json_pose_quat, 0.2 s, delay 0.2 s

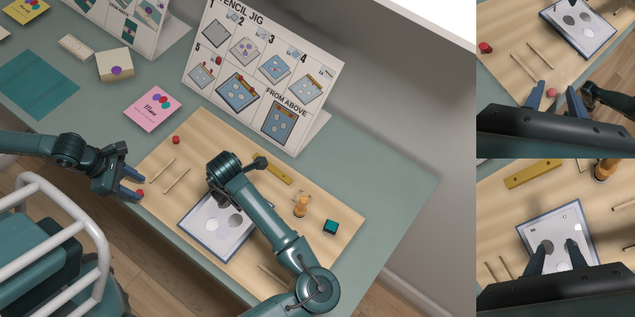R 476 -113 71, 20 -3 -98, -29 -96 -3, 42. L 380 111 61, 29 -54 -79, -88 -47 -1, 42. Base. Camera 8 -358 1151, 46 24 -86, 52 -86 4
{"right": {"position": [0.476, -0.113, 0.071], "rotation": [0.002, 0.984, -0.148, 0.102], "gripper": 0.042}, "left": {"position": [0.380, 0.111, 0.061], "rotation": [0.166, 0.809, -0.489, 0.282], "gripper": 0.042}, "base": [0.000, 0.000, 0.000]}

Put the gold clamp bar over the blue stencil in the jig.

{"right": {"position": [0.504, -0.117, 0.072], "rotation": [-0.040, 0.995, -0.001, 0.092]}}
